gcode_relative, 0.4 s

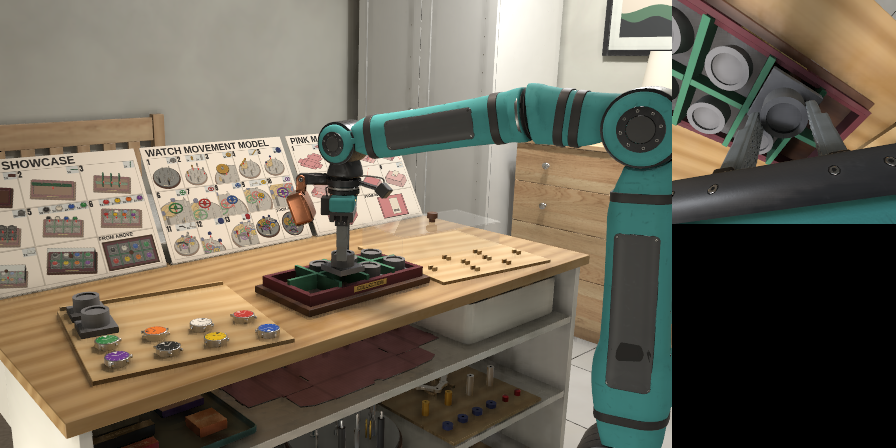R 616 -62 99, 0 0 -100, -34 94 0, 47. Base. Camera 47 1175 485, 42 -88 -23, -90 -43 1

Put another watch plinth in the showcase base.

G91 G1 X0.1 Y1.7 Z-0.3 A0.0 B0.0 C0.0 S43.2
